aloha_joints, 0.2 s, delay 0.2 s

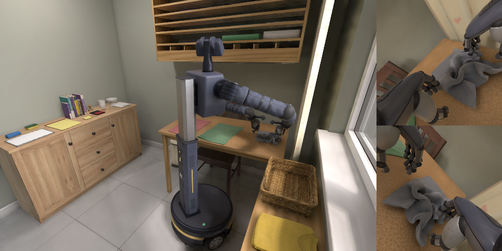R joints 67 36 -98 68 110 -27 -42, 610 -147 98, 4 6 -100, 55 83 7, 44, tips 15 17 124, 21 76 125, 4 76 125, -12 76 122, -28 77 109. L joints 46 9 -81 91 8 -98 98, 501 -11 119, 4 2 -100, -91 -40 -4, 41, tips 16 -21 124, 21 -75 125, 4 -77 125, -12 -77 122, -28 -78 109. Torso joints 762. Base. Camera -574 -1112 788, 36 85 -39, 91 -40 -3
[0.811, 0.157, -1.411, 1.582, 0.143, -1.709, 1.716, 0.42, 0.016, -0.021, 0.124, 0.021, -0.075, 0.125, 0.004, -0.077, 0.125, -0.012, -0.077, 0.122, -0.028, -0.078, 0.109, 1.165, 0.623, -1.718, 1.191, 1.912, -0.466, -0.740, 0.46, 0.015, 0.017, 0.124, 0.021, 0.076, 0.125, 0.004, 0.076, 0.125, -0.012, 0.076, 0.122, -0.028, 0.077, 0.109, 0.762, 0.000, 0.000, 0.000]

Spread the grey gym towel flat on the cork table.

[0.788, 0.113, -1.414, 1.598, 0.114, -1.800, 1.765, 0.43, 0.015, -0.019, 0.125, 0.021, -0.075, 0.126, 0.004, -0.075, 0.126, -0.012, -0.076, 0.122, -0.028, -0.078, 0.109, 1.029, 0.684, -1.596, 1.178, 1.993, -0.476, -0.974, 0.40, 0.015, 0.019, 0.124, 0.021, 0.074, 0.126, 0.004, 0.074, 0.125, -0.012, 0.075, 0.122, -0.028, 0.077, 0.109, 0.762, 0.000, 0.000, 0.000]
